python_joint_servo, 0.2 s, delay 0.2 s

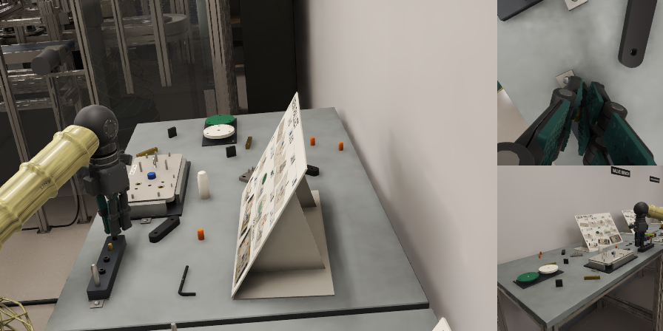R joints 144 101 51 126 -89 -107 9, 467 -549 58, 1 0 -100, 34 -94 1, 9. Torso joints 534. Base. Camera 227 -1653 672, 42 80 -42, 86 -50 -8
arm.servo_j([2.505, 1.765, 0.896, 2.207, -1.556, -1.859, 0.159])
arm.gripper.move(0.009)
torso.move(0.534)
base.move(0.000, 0.000, 0.000)

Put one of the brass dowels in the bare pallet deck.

arm.servo_j([2.531, 1.651, 0.918, 2.171, -1.460, -1.858, 0.215])
arm.gripper.move(0.000)
